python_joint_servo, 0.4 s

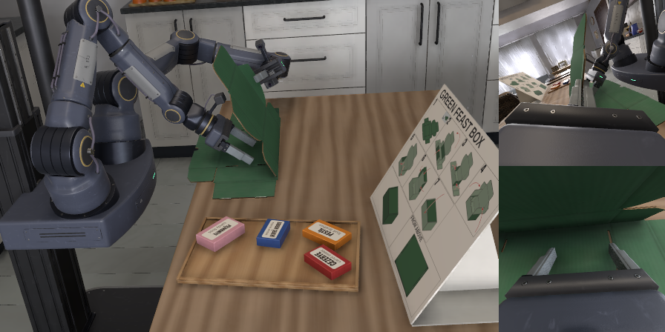R joints -84 64 -40 116 -103 20 159, 446 77 18, 80 1 -60, 1 -100 0, 100. L joints 60 67 61 64 16 109 -132, 456 298 141, -27 -96 12, -86 18 -47, 2. Torso joints 415. Base. Camera 615 -1375 699, -11 89 -45, 99 8 -8
right.servo_j([-1.463, 1.124, -0.695, 2.026, -1.801, 0.343, 2.775])
right.gripper.move(0.100)
left.servo_j([1.052, 1.175, 1.059, 1.110, 0.279, 1.894, -2.301])
left.gripper.move(0.002)
torso.move(0.415)
base.move(0.000, 0.000, 0.000)

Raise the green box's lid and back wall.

right.servo_j([-1.445, 1.136, -0.687, 2.019, -1.797, 0.315, 2.769])
left.servo_j([0.991, 1.191, 0.977, 1.022, 0.478, 1.780, -1.904])
left.gripper.move(0.022)
torso.move(0.414)
